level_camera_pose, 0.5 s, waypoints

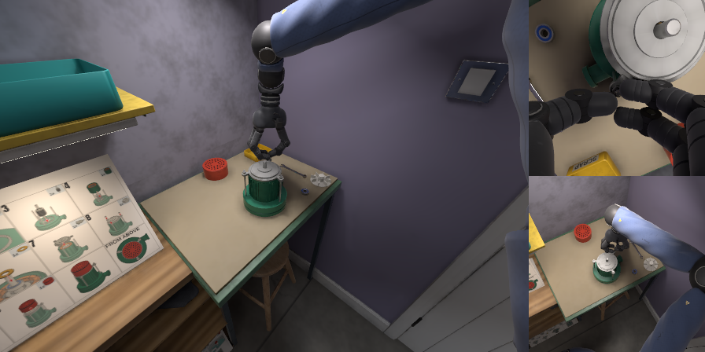R 14 376 622, -2 99 -11, -95 -5 -29, 0, tips 0 -11 158, 15 12 160, -15 8 159. Base. Head -8 36. Camera 533, 0 60 80, 100 0 0
R503594406498599489405495471000t500500500i500500500m500500500 B500500500 E500500

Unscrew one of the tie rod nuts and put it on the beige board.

R502594404498600491477491403000t500501499i500497498
